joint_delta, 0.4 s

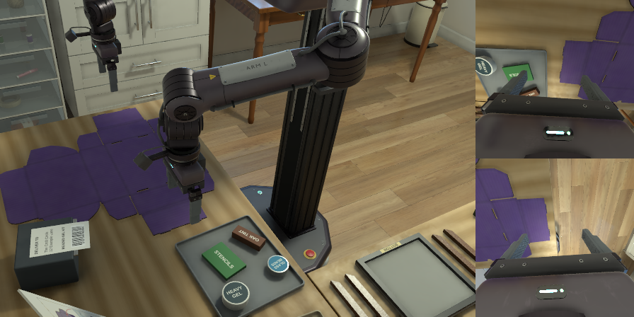R joints 59 42 -76 79 -78 -21 122, 500 -238 911, 0 0 -100, 0 -100 0, 110. L joints 57 51 -72 75 -76 -17 109, 502 334 911, 0 0 -100, 0 -100 0, 110. Torso joints 871. Base. Camera 788 1008 1623, -41 -66 -63, -88 48 7

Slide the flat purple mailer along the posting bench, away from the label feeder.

R501503504506496500503500 L503502501505496500503500 T470 B500500500
